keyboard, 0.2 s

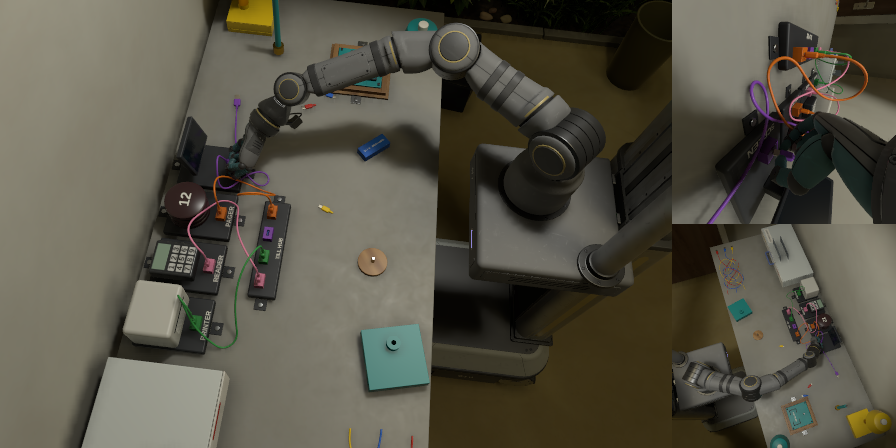R -188 1010 635, -73 68 11, -9 6 -99, 1, tips 13 29 90, 16 47 92, 6 38 53. Base. Camera 1047, 4 90 44, 100 -4 0

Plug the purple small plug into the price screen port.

> d1 w2 k7 j4 x1 thumb 0 3 -2 index 1 -3 -3
